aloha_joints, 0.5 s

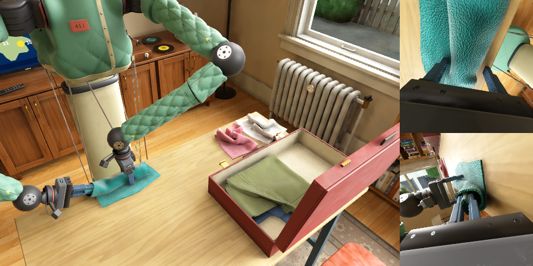R joints 70 64 -127 111 4 30 125, 467 -231 59, 0 93 -38, 2 -38 -93, 11. L joints 79 12 -128 114 60 -59 23, 444 -72 16, 0 0 -100, -100 0 0, 80. Torso joints 844. Base. Camera 1314 -293 939, -64 44 -63, 56 83 1
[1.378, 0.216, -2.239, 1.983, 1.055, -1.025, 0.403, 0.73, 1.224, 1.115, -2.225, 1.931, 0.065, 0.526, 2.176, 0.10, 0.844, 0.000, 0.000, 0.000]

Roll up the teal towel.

[1.378, 0.216, -2.239, 1.983, 1.060, -1.024, 0.399, 0.73, 1.262, 1.093, -2.277, 1.940, 0.136, 0.515, 2.376, 0.06, 0.843, 0.000, 0.000, 0.000]
